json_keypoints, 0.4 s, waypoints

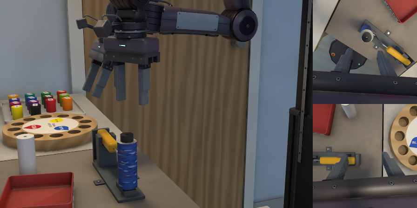R 461 -264 184, 42 -4 -91, -10 -99 0, 69. L 482 -14 217, 0 0 -100, 35 -94 0, 50. Base. Camera 913 781 428, -51 -83 -24, -85 53 -1
{"right": {"points": [410.2, -259.2, 292.4, 465.3, -219.8, 183.8, 456.2, -308.4, 183.6]}, "left": {"points": [482.4, -13.8, 337.0, 494.5, -46.4, 216.9, 470.3, 19.3, 217.1]}, "base": [0.0, 0.0, 0.000]}

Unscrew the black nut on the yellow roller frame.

{"right": {"points": [410.1, -259.7, 292.5, 465.1, -220.4, 183.8, 455.9, -308.9, 183.5]}, "left": {"points": [496.5, -15.1, 262.0, 501.0, -47.6, 141.8, 491.9, 18.8, 142.2]}}
